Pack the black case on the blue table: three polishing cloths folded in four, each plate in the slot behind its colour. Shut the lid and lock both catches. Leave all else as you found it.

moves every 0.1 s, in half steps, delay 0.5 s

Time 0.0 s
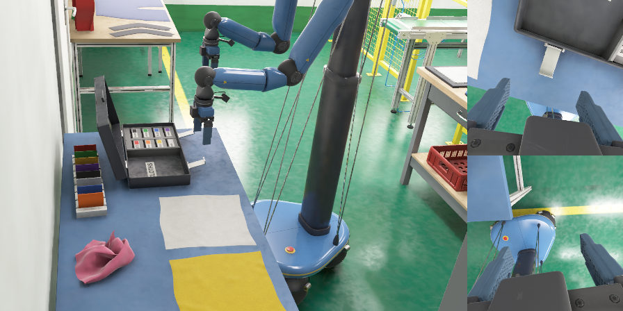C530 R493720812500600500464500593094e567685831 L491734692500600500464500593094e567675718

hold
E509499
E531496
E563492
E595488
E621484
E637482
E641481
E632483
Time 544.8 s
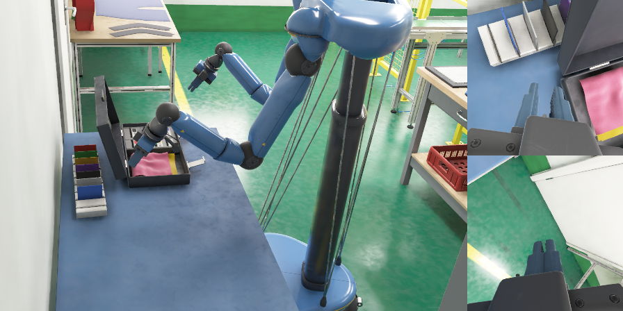C530 R473739810443582507419443511005e567731772 L435737643451586511521500598019e532726651

L446526487498478500500
L437536496498482500500
L446534501500486500500
L460524503500492500500
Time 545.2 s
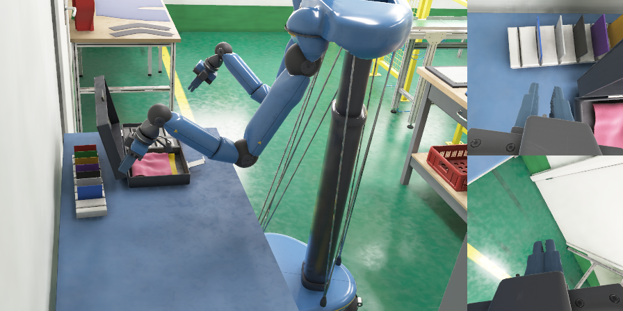C530 R473739810443582507419443511005e567731772 L427738635450587498495500600019e527723650

L480512501
hold
hold
hold
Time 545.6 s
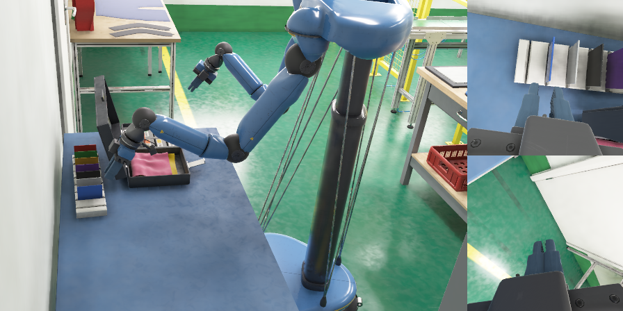C530 R473739810443582507419443511005e567731772 L415744632452587488477500597019e519719650

L490514499
L479530497
L477536495
L477538495
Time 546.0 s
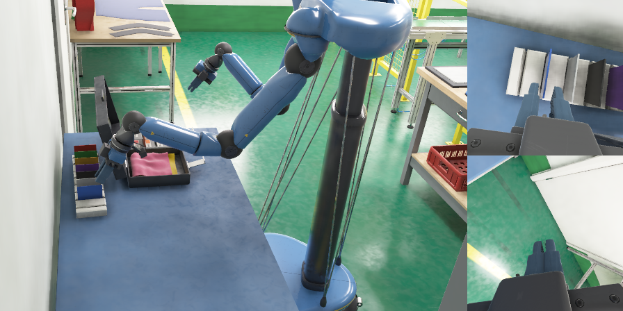C530 R473739810443582507419443511005e567731772 L410747632452587487474500596019e515716651

L479536495
L485528494
L492514497
hold
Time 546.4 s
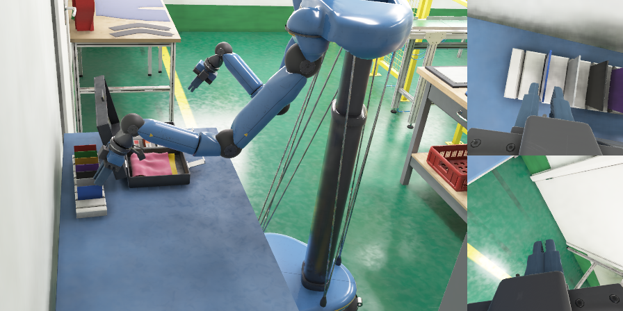C530 R473739810443582507419443511005e567731772 L408751632452587487474500597019e514715650

hold
hold
L500500500500498500494
hold
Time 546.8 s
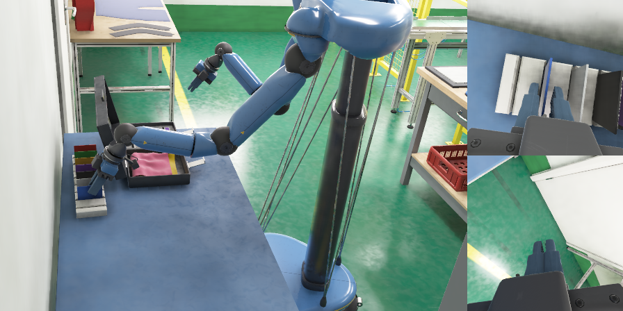C530 R473739810443582507419443511005e567731772 L403758630452587487474500596019e510713650

hold
hold
L502498500500500500495
hold
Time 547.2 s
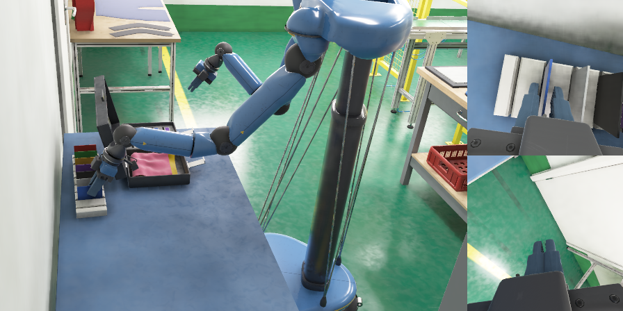C530 R473739810443582507419443511005e567731772 L403759630452587487474500596019e510713650

L500500500500500500497
hold
hold
hold
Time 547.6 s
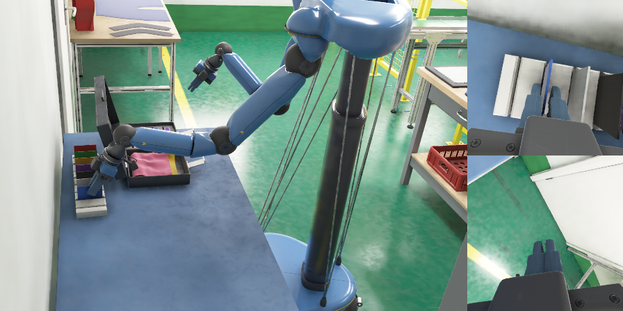C530 R473739810443582507419443511005e567731772 L403759630452587486473500596008e510712650

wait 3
L500498500
L500492500
L500482500
L500472500
L504466499
L512464500
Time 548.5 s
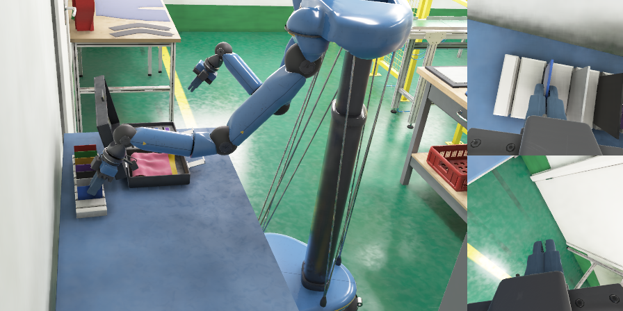C530 R473739810443582507419443511005e567731772 L403759630452587486473500596006e510712650

L524464501500502500500
L543460505500506500500
L559458507500510500500
L571462507500514500500
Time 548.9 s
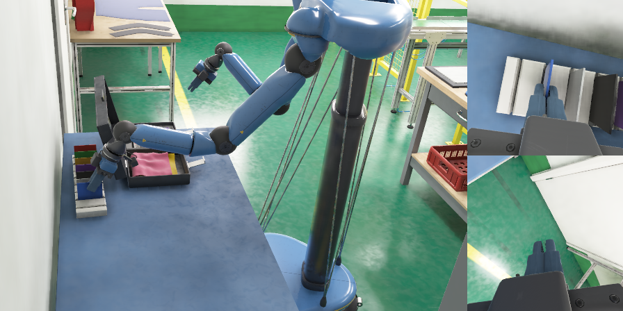C530 R473739810443582507419443511005e567731772 L403755630452587486473500596006e510712650

L573468507500518500500
L568474513500522500500
L559482521500524500500
L550490530500528498500
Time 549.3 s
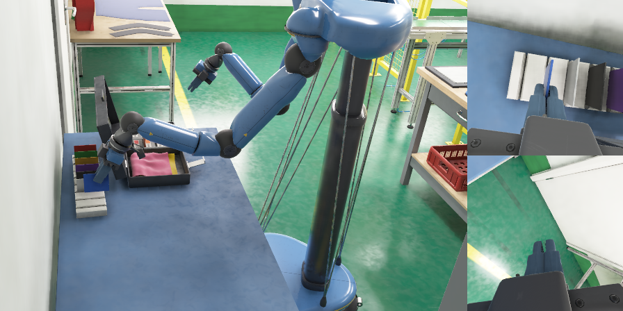C530 R473739810443582507419443511005e567731772 L410746631452587488476500597006e514715650

L545496537502532498500
L541498539502534500500
L543498539500534500500
L543496539500532500500
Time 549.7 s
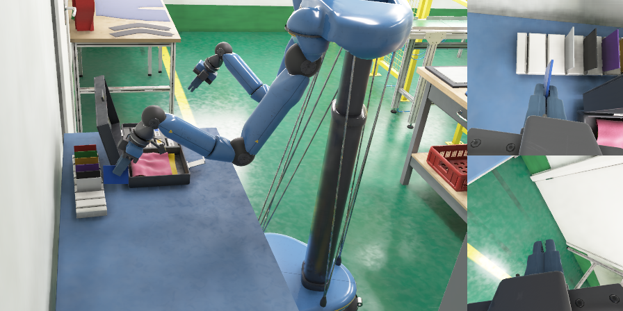C530 R473739810443582507419443511005e567731772 L426739633450586495490500600006e525722650

L542496541500532500500
L536498548500532500500
L528498559500534500500
L519500572502534498500
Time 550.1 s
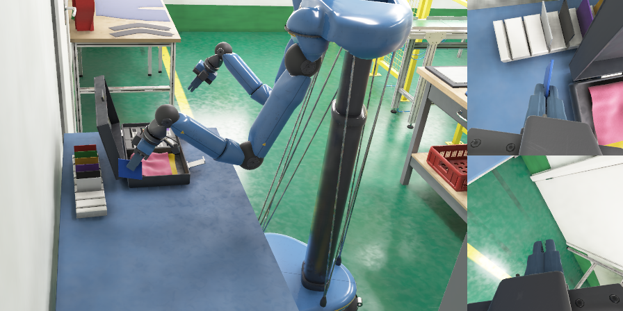C530 R473739810443582507419443511005e567731772 L436738641450586507515500599006e533726651

L514500579502532498500
L511500583500532500500
L511498583500532500500
L513498583500532500500
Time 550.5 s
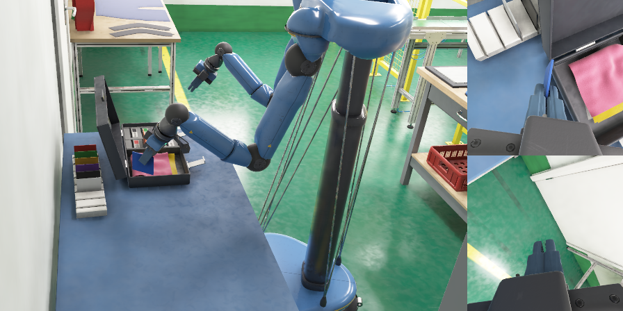C530 R473739810443582507419443511005e567731772 L444738651454586519539501592006e539728652

L513498583502532500500
L512500581502532500500
L510500581500532500500
L506500582500530500500
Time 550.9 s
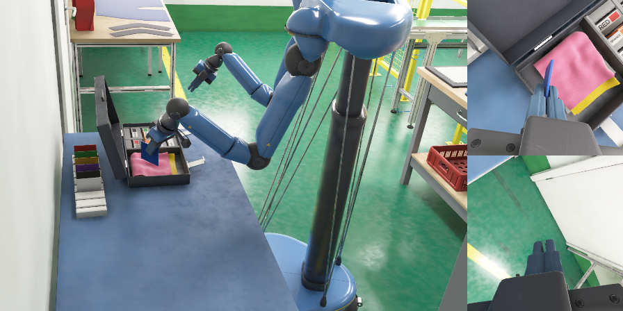C530 R473739810443582507419443511005e567731772 L447738669460587530561500579006e539728656

L502498580502526500500
L494500579502520500500
L486500580500516500500
L482500581500514500500
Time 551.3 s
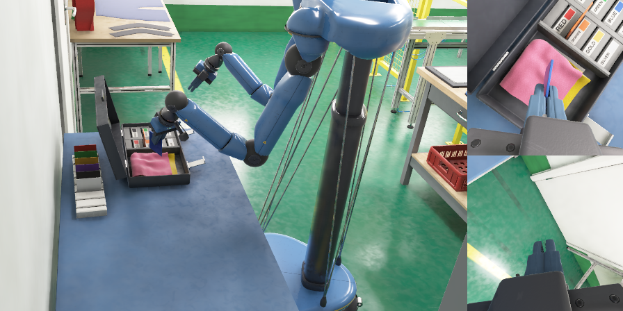C530 R473739810443582507419443511005e567731772 L450738688469587539579500562006e537728659

L482500579500512500500
L482500579500512502500
L482500579502514502500
L482500579502514500500
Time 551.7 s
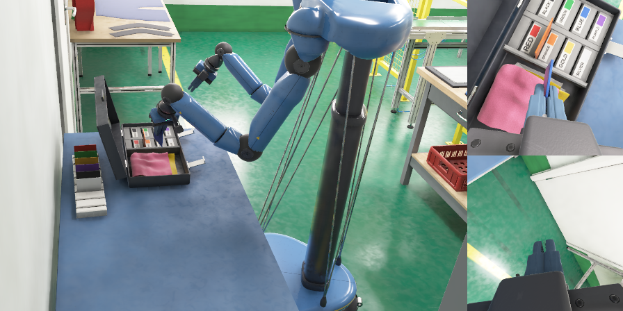C530 R473739810443582507419443511005e567731772 L450738706477587544589500546006e533726664

L482500579500512500500
L482500579500512500500
L484504577500512500500
L486522566500510502500
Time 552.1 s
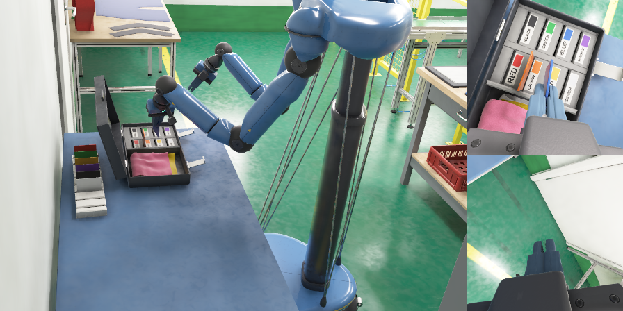C530 R473739810443582507419443511005e567731772 L445738727482587547593500536006e524720674

L488540552502506502500
L494546529
L497540508
L500526498
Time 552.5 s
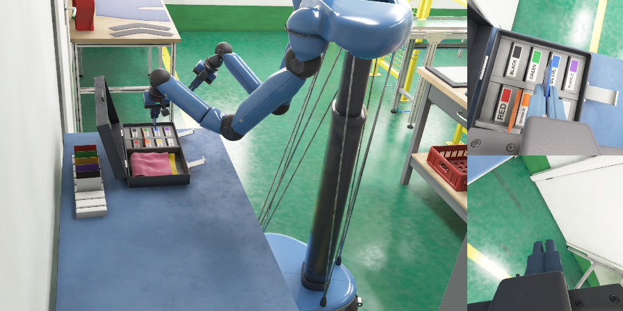C530 R473739810443582507419443511005e567731772 L441739742487587548596499527006e518715680

hold
hold
hold
L500502502
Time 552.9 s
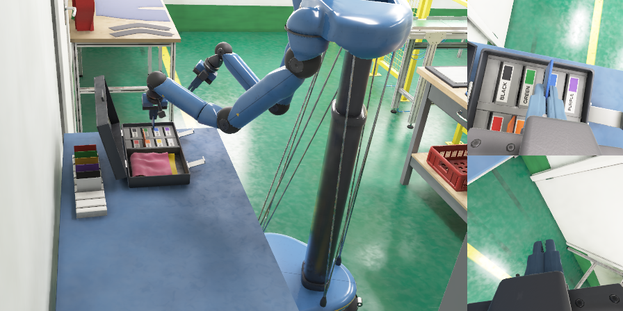C530 R473739810443582507419443511005e567731772 L439747752488587549597500523006e515711686

L498504502
L498508502
L500512500
L502516500
L502516500
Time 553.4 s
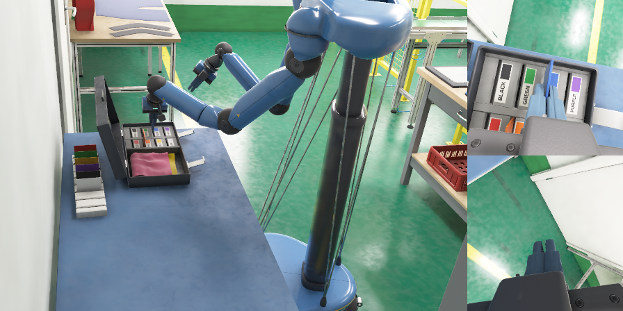C530 R473739810443582507419443511005e567731772 L439750752488586549597500524006e516712685

L500514500
L500514500
L500516500
L500516500
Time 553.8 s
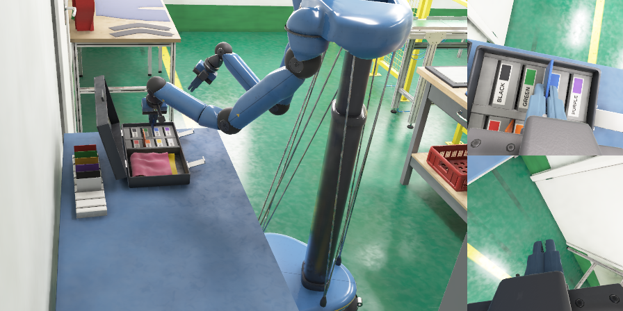C530 R473739810443582507419443511005e567731772 L439752752488586549597500524006e516712685

L500516500
L500514498
L500508498
hold
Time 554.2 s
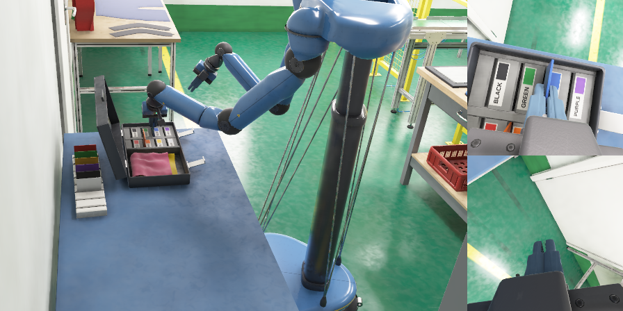C530 R473739810443582507419443511005e567731772 L439755752488586549597500524006e516712685

L500500500
hold
L500500500498500500514
hold
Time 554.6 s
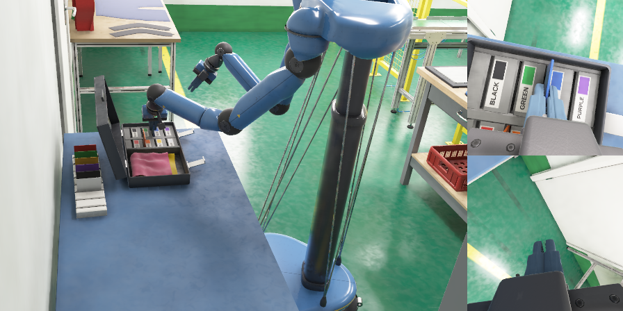C530 R473739810443582507419443511005e567731772 L439759752488586549597500524006e516712685

L500500500500500500500
hold
hold
hold
L500498500
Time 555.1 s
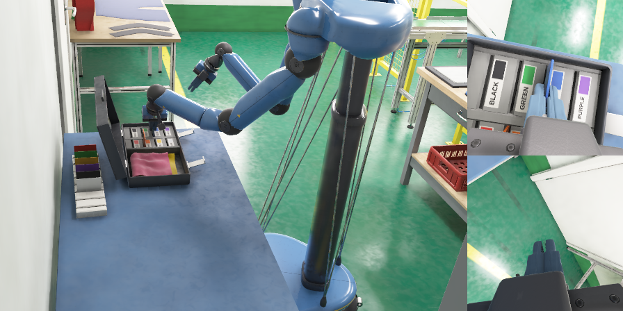C530 R473739810443582507419443511005e567731772 L439759752488587548597500524006e516712685

L502492498
L501482494
L502470488
L506460483
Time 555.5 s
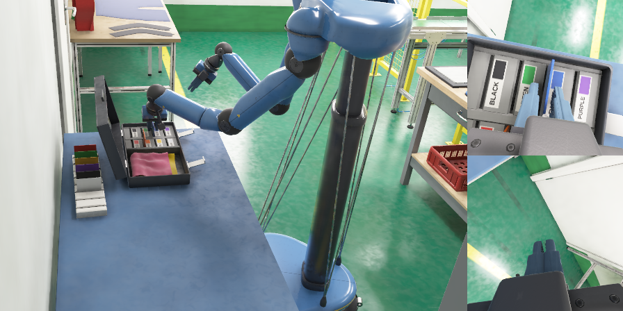C530 R473739810443582507419443511005e567731772 L439759752488587548597500524020e516712685

L507450477
L507446473
L504464483
L501488496
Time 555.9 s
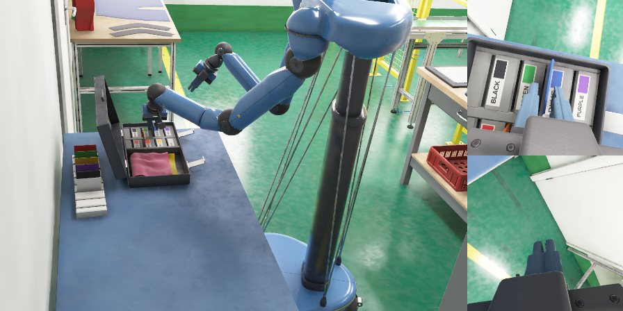C530 R473739810443582507419443511005e567731772 L439757752488587548597500524020e516712685

hold
hold
R489490491500498500540 L502494482500498500500
R475478481500496500500 L503486459500494500500
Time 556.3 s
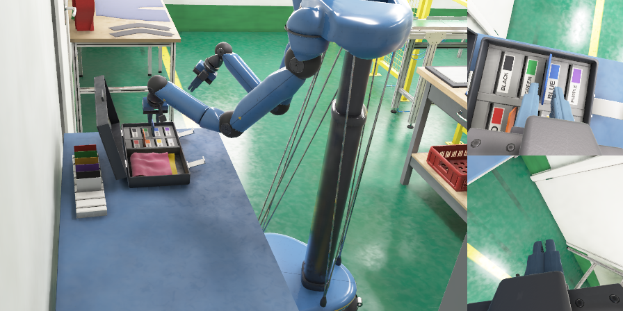C530 R473739810443582507419443511005e567731772 L441747747488587548597500524020e517714683

R464466472500494500500 L504482439500490500500
R457460465500492500500 L505480425500490500500
R453456464500492500500 L506478421500490500500
R451456466500492500500 L506478423500488500500
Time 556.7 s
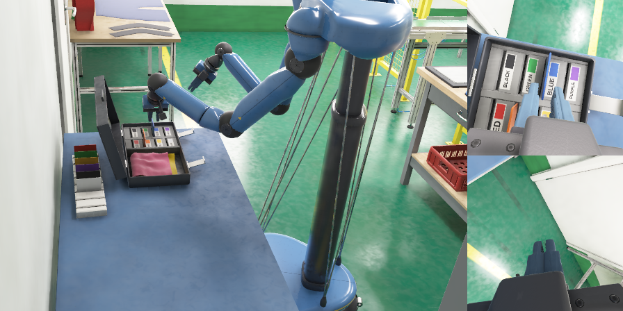C530 R473739810443582507419443511005e567731772 L441745746488587548597500524020e517714683

R451458466500492500500 L506478423500486500500
R451458464500492500500 L504480421500486498500
R453456464500492500500 L502486419500480498500
R453456464500492500500 L500492417500474500500
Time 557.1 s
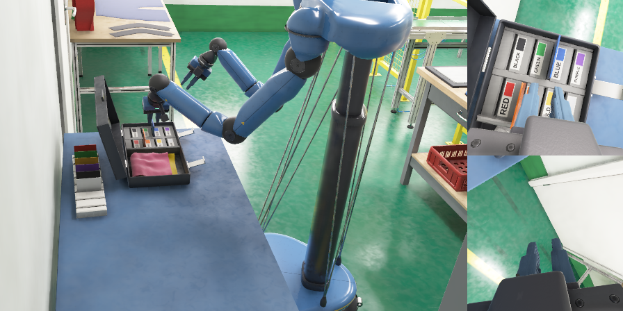C530 R466732805443582505418443507027e559729774 L442742734485587548595500530020e520717677

R451456466500492500500 L499494415500472500500
R453456464500492500500 L499496415500472500500
R455460459500492500500 L498496418498472500500
R454466457500494500500 L498494418498472500500
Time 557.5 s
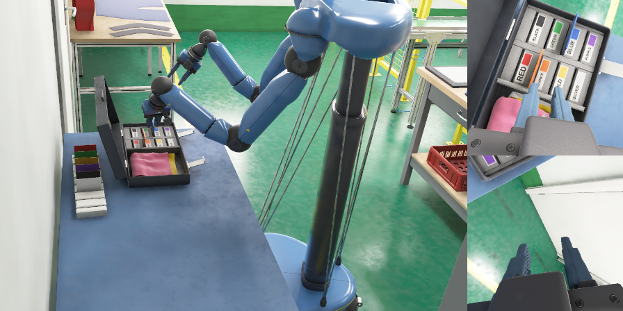C530 R455723797443582501418443502045e547725776 L443737716480587546592500539020e524721670

R454468455500494498500 L499494415500472500500
R454468453500494498500 L499496415500470500500
R456466453500494498500 L493496416500468500500
R456466453499494496500 L490496419500468500500
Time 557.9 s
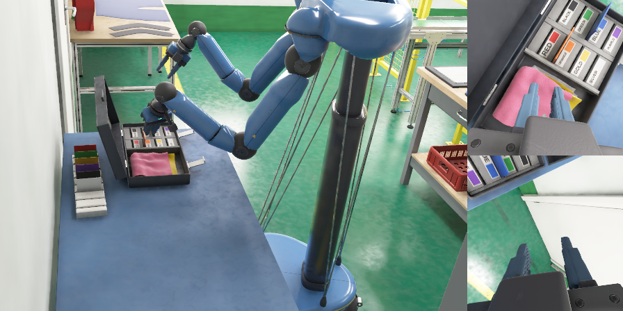C530 R444713789443582498418443497045e534719776 L442735697471586541582500558020e528724663

R456468453499492496500 L488496419500466498500
R456468453500492498500 L485496417498466498500
R454468453500494498500 L485496417498466500500
R454468453502494498500 L486496419500464500500
